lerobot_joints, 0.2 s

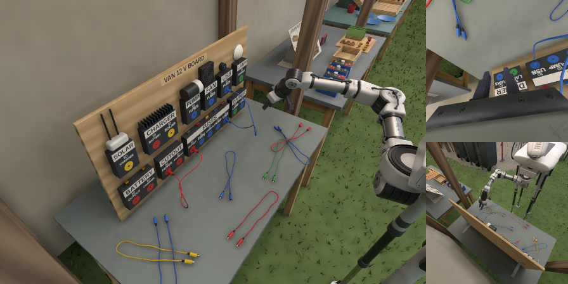R joints 76 100 -85 97 83 -70 38, 811 -264 197, 47 -12 -87, 24 97 0, 29. Torso joints 666. Base. Camera 383 732 946, 45 -58 -68, -80 -60 -1
{"j1.pos": 76.1, "j2.pos": 100.2, "j3.pos": -85.1, "j4.pos": 96.6, "j5.pos": 83.2, "j6.pos": -70.1, "j7.pos": 37.7, "grip.pos": 27, "t1.pos": 665.7, "forward.pos": 0.0, "left.pos": 0.0, "turn_left.pos": 0.0}

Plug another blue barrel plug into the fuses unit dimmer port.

{"j1.pos": 80.5, "j2.pos": 96.8, "j3.pos": -89.1, "j4.pos": 98.5, "j5.pos": 78.0, "j6.pos": -67.2, "j7.pos": 41.3, "grip.pos": 27, "t1.pos": 666.3, "forward.pos": 0.0, "left.pos": 0.0, "turn_left.pos": 0.0}
